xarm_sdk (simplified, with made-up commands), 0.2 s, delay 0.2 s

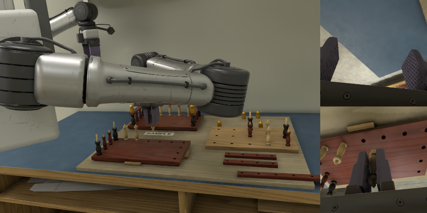R 383 10 103, 0 0 -100, 71 -71 1, 11. L 321 404 293, 0 0 -100, 0 -100 0, 94. Base. Camera 24 -777 379, 43 86 -26, 88 -46 -8
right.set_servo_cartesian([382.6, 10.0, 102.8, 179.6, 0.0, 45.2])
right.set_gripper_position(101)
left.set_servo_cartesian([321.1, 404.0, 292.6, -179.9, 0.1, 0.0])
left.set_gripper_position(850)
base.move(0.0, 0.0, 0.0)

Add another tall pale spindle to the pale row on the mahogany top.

right.set_servo_cartesian([367.6, 22.9, 79.0, 179.8, 0.0, 45.2])
right.set_gripper_position(2)
left.set_servo_cartesian([321.3, 403.7, 292.5, -180.0, 0.0, 0.0])
base.move(0.1, 0.1, 0.0)
